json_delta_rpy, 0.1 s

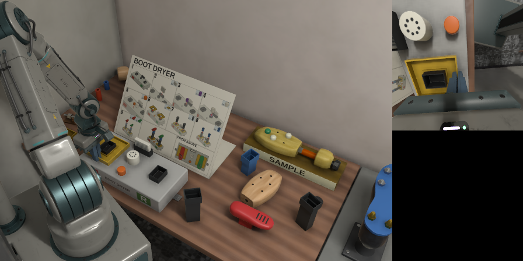R 246 318 76, 0 0 -100, -95 -31 0, 1. Base. Camera -86 -606 1059, 46 57 -68, 78 -63 1

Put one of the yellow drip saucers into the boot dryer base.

{"arm": {"position": {"x": -0.1, "y": 0.0, "z": 0.5}, "grip": 0.00}}
